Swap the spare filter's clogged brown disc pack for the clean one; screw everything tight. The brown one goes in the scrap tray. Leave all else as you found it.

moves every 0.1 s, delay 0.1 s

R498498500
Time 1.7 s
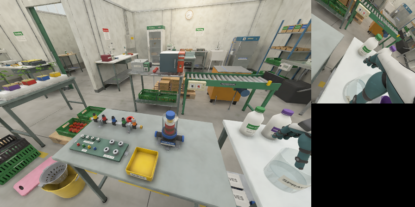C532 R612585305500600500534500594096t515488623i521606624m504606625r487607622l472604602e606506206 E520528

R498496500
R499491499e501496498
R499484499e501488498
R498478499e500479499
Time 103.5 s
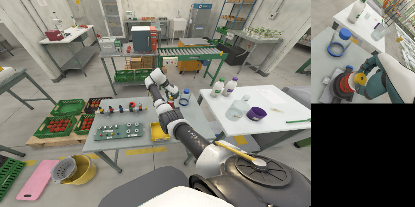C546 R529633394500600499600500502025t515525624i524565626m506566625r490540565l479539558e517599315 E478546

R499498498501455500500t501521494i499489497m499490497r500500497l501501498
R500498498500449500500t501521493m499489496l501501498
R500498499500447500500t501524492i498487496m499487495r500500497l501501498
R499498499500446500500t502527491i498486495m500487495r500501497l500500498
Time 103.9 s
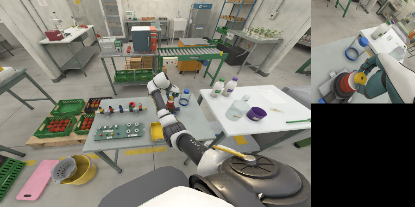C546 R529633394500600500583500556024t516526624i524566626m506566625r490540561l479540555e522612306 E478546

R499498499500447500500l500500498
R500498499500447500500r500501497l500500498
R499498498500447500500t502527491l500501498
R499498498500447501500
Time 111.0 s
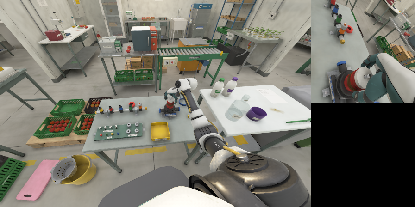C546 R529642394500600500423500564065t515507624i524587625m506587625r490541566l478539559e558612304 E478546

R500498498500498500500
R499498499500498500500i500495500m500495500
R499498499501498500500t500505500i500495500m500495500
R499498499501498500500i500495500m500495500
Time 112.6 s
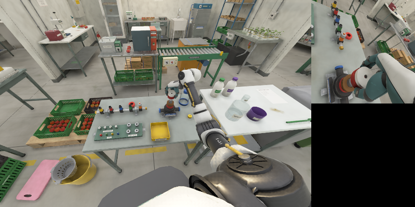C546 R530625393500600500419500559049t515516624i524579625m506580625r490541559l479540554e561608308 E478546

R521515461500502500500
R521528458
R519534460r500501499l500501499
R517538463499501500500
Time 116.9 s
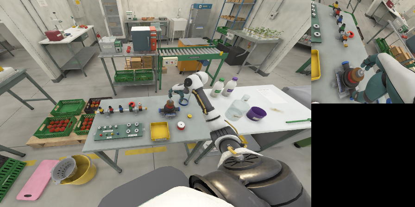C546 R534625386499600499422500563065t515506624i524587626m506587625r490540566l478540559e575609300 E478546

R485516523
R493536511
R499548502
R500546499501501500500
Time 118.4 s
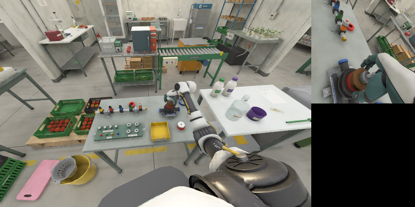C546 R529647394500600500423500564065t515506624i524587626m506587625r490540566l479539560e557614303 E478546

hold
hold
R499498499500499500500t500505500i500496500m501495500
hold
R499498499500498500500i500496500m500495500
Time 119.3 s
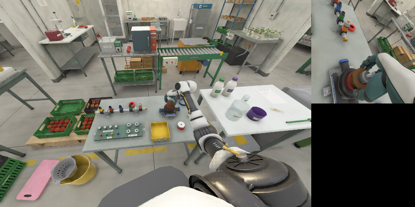C546 R529647394500600500421500561053t515512624i524581626m506580626r490540566l479539560e557613304 E478546

R499498499500498500500t500501500i500499500m500499500
R500498498500498500500t501510499i499496499m500495499r500500499l500500499
R500497498501498500500t501519498i499493499m500491498r500500497l500500497
R500490498t502523496i499490498m500489497l501500497
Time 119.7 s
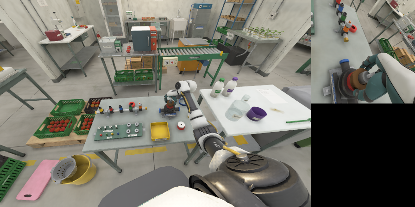C546 R529647394500600500419500559051t515512624i524579626m506579625r490540566l479539560e557613304 E478546

R499480499r500500497
R499465499t501522496i499488498m499487497r500500497l501501497
R499454499500501500500
R499455497r500500497l500500498
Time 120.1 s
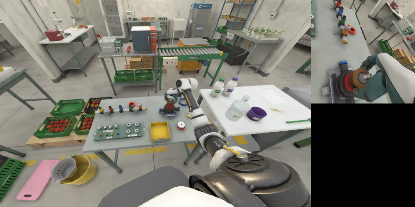C546 R529640394500600500419499558049t515514624i524578625m506578625r490540562l479539556e558611305 E478546

R497465494m500488497r500500497l500500498
R492481482
R486493468500501500500r500501498l500501498
R481505457
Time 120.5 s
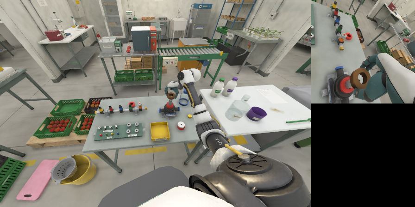C546 R528626392500600500419499559048t515514624i524578625m506578625r491540559l479540553e560609307 E478546

R479511452500501500500
R479517451499501500500r499501499l500501499
R479519453
R479522455
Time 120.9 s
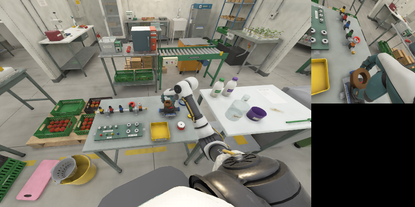C546 R520631374500600501420500560048t515514624i524578625m506578625r490541558l479541552e563619294 E478546

R480525456500501500500r500501499l500501499
R481529458
R482533460500501500500
R485536467t500522496r500502499
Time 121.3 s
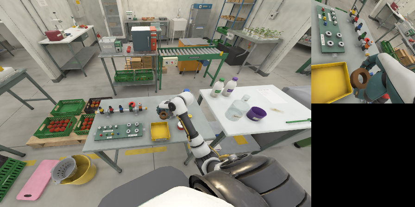C546 R512642356500600500421499561048t515514624i524578625m506578625r490542556l478542551e556629276 E478546

R488539474499501500500
R492533484
R496524493
R499511499
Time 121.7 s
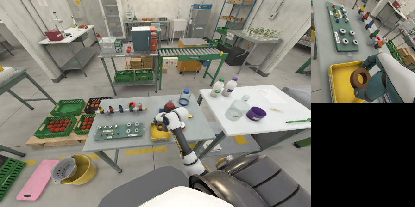C546 R508657345499600500422500562048t514514624i524578625m506578625r490543556l478542551e548634260 E478546

hold
hold
hold
hold
hold
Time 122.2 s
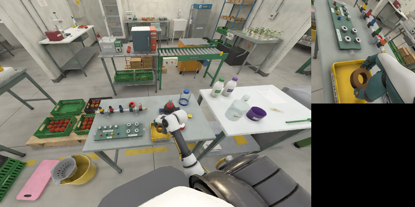C546 R507660345500600500422500562048t514514624i524578625m506578625r490543556l478542551e548634259 E478546

R498499500
hold
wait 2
R499501502
R499504505
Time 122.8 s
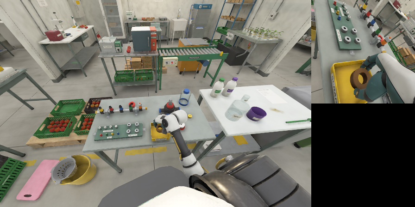C546 R507660345499600500422500562048t514514624i524578625m506578625r490543556l478542551e547634259 E478546

R499505506
R499506505
R499509503
R499513501
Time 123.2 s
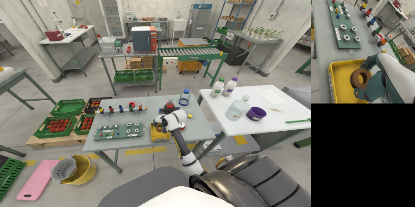C546 R507662347499600500422500562048t514514624i524578625m506578625r490543556l478542551e547634260 E478546

R499518499
R499520499
R499518499
R499512500
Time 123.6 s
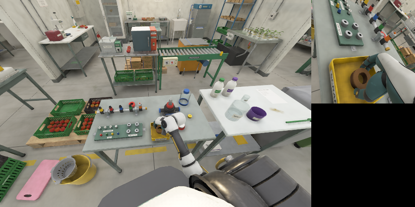C546 R507669347500600499422500562048t514514624i524578625m506578625r490543556l478542551e547634259 E478546

R499506500
hold
hold
R499499499500499499500t502517498i499491499m500491498
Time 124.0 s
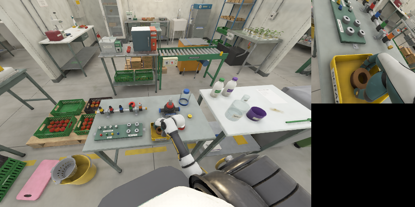C546 R507673348499600500422500562048t514514624i524578625m506578625r490543556l478542551e546634259 E478546

Rt500506500i500497500m500497500
R499499500500498500500t500499500i500501500m500501500
R500498500t500497500i500503500m500503500
R500493500t500496500i500505500m500505500
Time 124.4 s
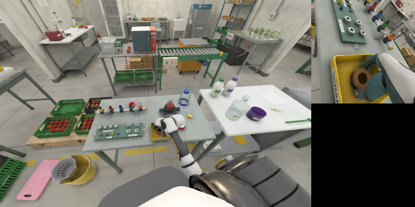C546 R507673348500600500420500561052t514512625i524579625m506579625r490543556l478542551e546634259 E478546

R499486499500499500500t500493500i500508500m500509500r500498504l500498503
R499476499t500495500i500506500m500506500l500499503
R499469500t501498500r500498507l500499504
R499472500r500500504l500499502
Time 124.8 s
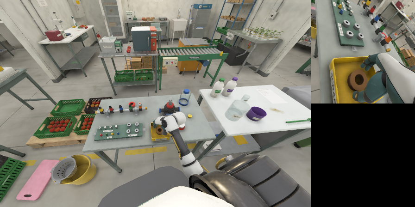C546 R507666347500600500420500560065t514506625i524587625m506587625r490541559l478541553e547634260 E478546

R499480500r500500502l501498504
R499489499r500500502
Rl501499503
Rr500500502
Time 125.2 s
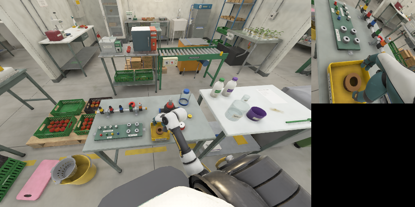C546 R507659347500600500420500560065t515507625i524587625m506587625r490541563l479539557e548634262 E478546

Rr500500502l500500502
R499499500
Rr500499501
Rr500499501
R499499500
hold
R499499500
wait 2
B502502504
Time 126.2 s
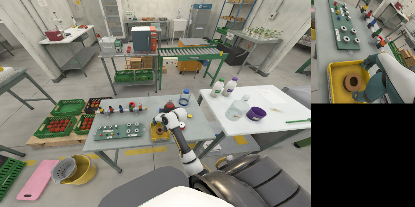C546 R507660348500600500420500560065t515507625i524587625m506587625r490540566l479539560e548634262 E478546

B506508516
B512516534
B518523550
B523528561
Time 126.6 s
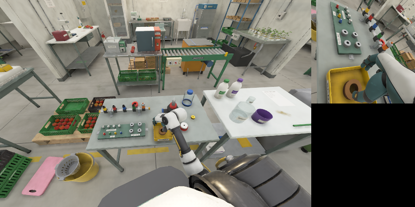C545 R506659348499600500420499560065t515507625i524587625m506587625r490540566l479539560e545634263 E478546

R496500502 B524531566
B524532567
B522529561
B518524550
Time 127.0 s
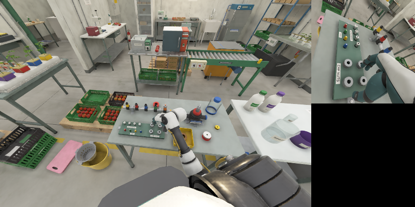C546 R507660347500600499420500560065t515507625i524587625m506587625r490540566l479539560e547634261 E478546

B513517536
B507508519
hold
hold
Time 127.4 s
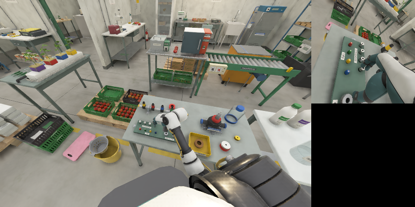C546 R508660347500600500420501560065t515507625i524587625m506587625r490540566l479539560e551634262 E478546

hold
hold
hold
hold
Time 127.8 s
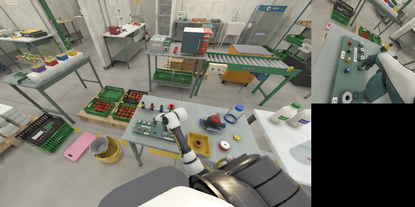C546 R507660348500600500420500560065t515507625i524587625m506587625r490540566l479539560e547634263 E478546

hold
hold
hold
hold
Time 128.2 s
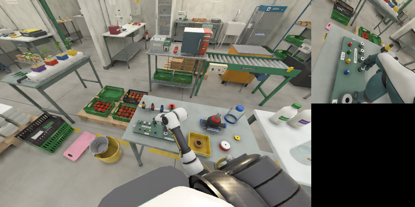C546 R507660348500600500420500560065t515507625i524587625m506587625r490540566l479539560e548634262 E478546

R501491505
R504484512
R512477527500502500500
R519475540500503500500
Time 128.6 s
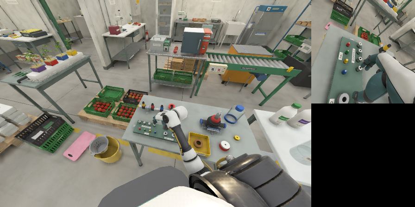C546 R508657350500600500420500560065t515507625i524587625m506587625r490540566l479539560e549633266 E478546

R523476548500504500500
R523480550500504500500
R523483551500504500500
R523486551501504500500
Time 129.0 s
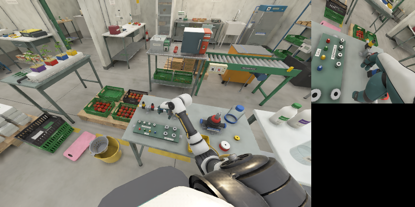C546 R517648368500600499423500564065t515507625i524587625m506587625r490540566l479539560e558626283 E478546

R524491551501504500500
R524496552501504500500
R524503551501504500500
R523511549501504499500
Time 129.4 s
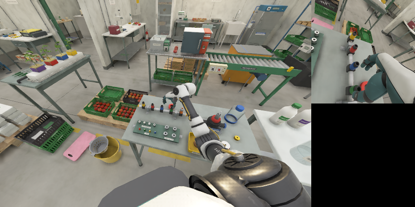C546 R527645389499600499427500568065t515507625i524587625m506587625r490540566l479539560e559617299 E478546

R519525539501504499500
R514535529501504499500
R508536515
R502527505
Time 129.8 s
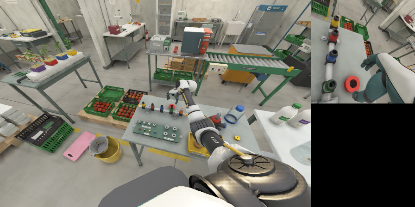C546 R535654406499600499431500572065t515507625i524587625m506587625r490540566l479539560e552607311 E478546

R499515499
R499505498
hold
R499499498500501500500
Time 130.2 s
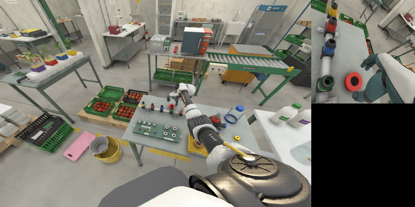C546 R536662408500600500431500572065t515507625i524587625m506587625r490540566l479539560e550605313 E478546

hold
hold
R499504498
R499511498
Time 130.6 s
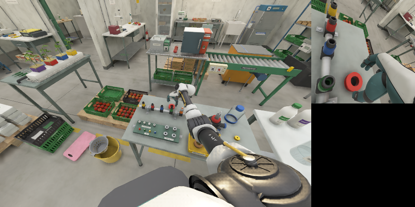C546 R536662408500600500432500573065t515507625i524587625m506587625r490540566l479539560e550605313 E478546

R499519499
R500523500
R499520499
R500513498
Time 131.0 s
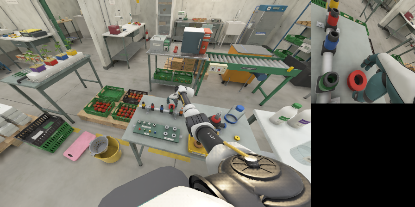C546 R536670408500600499432500573065t515507625i524587625m506587625r490540566l479539560e547603316 E478546

R500505498
hold
hold
hold
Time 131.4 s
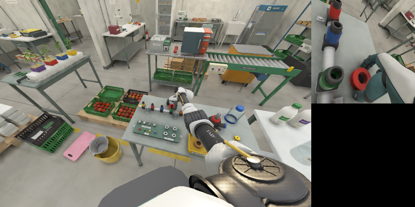C546 R536674409500600500432500573065t515507625i524587625m506587625r490540566l479539560e545600317 E478546

hold
R499498498500499500500t500504500i500494500m500495500
R499498498500498500500
R499497498500498500500t500504500m500495500
R499497497500498500500t500504500i500495500m500495500
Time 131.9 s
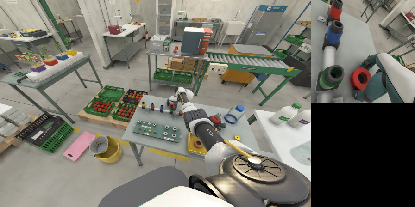C546 R536674409500600499430500572057t515510625i524582625m506583625r490540566l479539560e545599318 E478546

R500497497500498500500t500504500i500495500m500495500
R500497497501498500500t500504500i500495500m500495500
R500497498501498500500t500499500i499500500m500495500
R499498497500498500500t500507499i499497500m500497499r500500499l500500499
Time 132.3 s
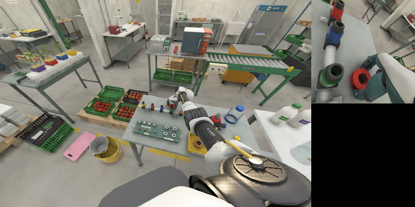C546 R536674408500600500428500570051t515512625i524578625m506578626r490540566l479539560e545598319 E478546

R499497498500498500500t501516498i499493499m500494498r500500497l501500497
R499496497t501524496i499490498m500492497
R500489498i499490498m500491497r500500497l501501497
R500481497t501523496i499488498m500489497r500500497l501501497
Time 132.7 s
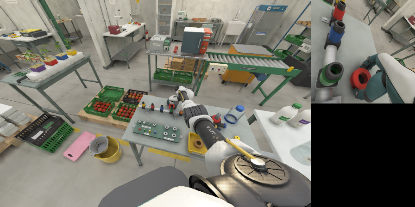C546 R536674408499600500427500568049t515514624i524577625m506578625r490540563l479539557e544595321 E478546

R500467497r500500497
R499456497500499500500r500500497l500500498
R499448498r500500497l500500498
R499445499
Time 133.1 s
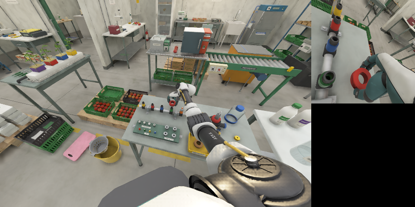C546 R536660408500600500426500568048t515514624i524577625m506577625r490540560l479540554e549603315 E478546

R499445498t502523496r500501498l500501498
R499448499
R500458499
R499471499r499501499l500501499
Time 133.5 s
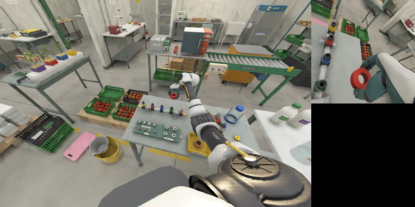C546 R536639408500600500426500568048t515514624i524577625m506577625r491541558l479541552e553602315 E478546

R499486498
hold
R500497498r500501499
hold
hold
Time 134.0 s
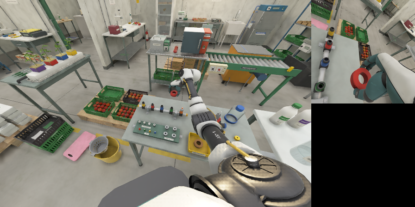C546 R536635408500600500426500568048t515514624i524577625m506577625r490542557l478542551e554601316 E478546

hold
hold
R499497497
hold
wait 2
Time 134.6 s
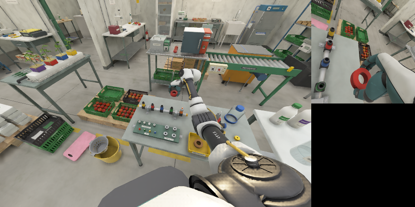C546 R536634408500600500426500568048t515514624i524577625m506577625r490542556l478542551e555601315 E478546

hold
B497497492
B491490478
B485483462
B479477448
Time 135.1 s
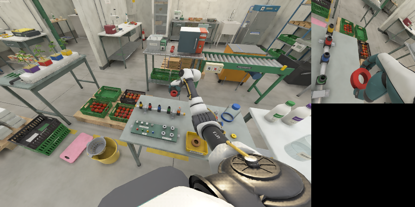C546 R537634407500600499426500568048t515514624i524577625m506577625r490542556l478542551e555601315 E478546

B475474439
B473472435
B473473436
B476476442
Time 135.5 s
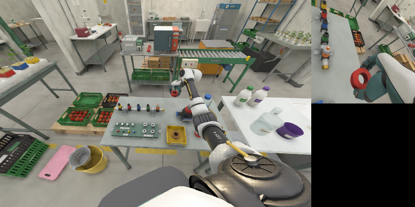C546 R537634407499600500426500568048t515514624i524577625m506577625r490542556l478542551e551601317 E478546

B481480452
B486485465
B493493483
Rt503523496m500489498r500501499
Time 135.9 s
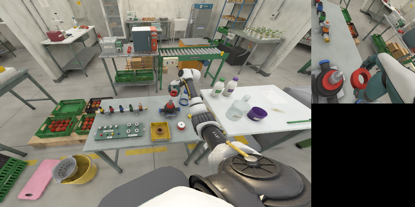C546 R535634408499600500426499568048t515514624i524577625m506577625r490542556l478542551e551601317 E478546

hold
hold
hold
hold
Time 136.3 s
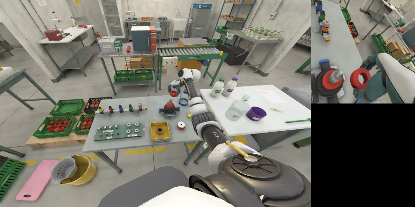C546 R536634408500600500426500568048t516514624i524577625m506577625r490543556l478542551e555601315 E478546

hold
hold
hold
hold
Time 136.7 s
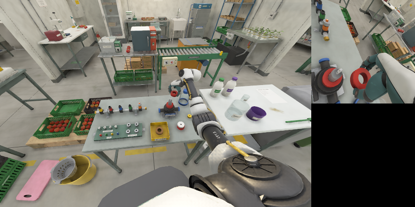C546 R536634408499600500426500568048t516514624i524577625m506577625r490543556l478542551e554601315 E478546

hold
R499492496
R497485493
R492476484
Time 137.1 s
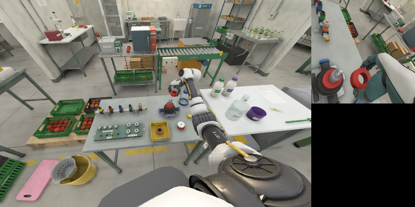C546 R536633407500600500426500568048t516514624i524577625m506577625r490543556l478542551e555601315 E478546

R486473475
R483478469t500523496
R484488470
R488499479
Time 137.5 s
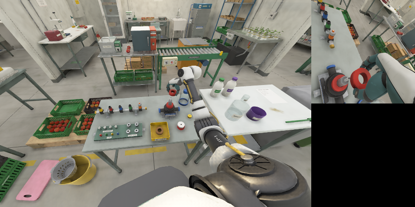C546 R531624398500600500426500568048t516514624i524577625m506577625r490543556l478542551e558605311 E478546

R494506490
R498507496
hold
hold
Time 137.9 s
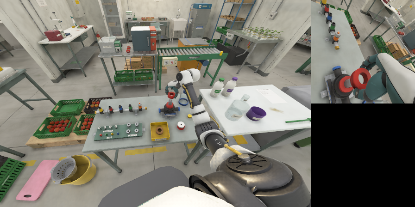C546 R529627394500600500426500568048t515514624i524577625m506577625r490543556l478542551e559609307 E478546

hold
R498506499
R498514499
R498521498
R499521498
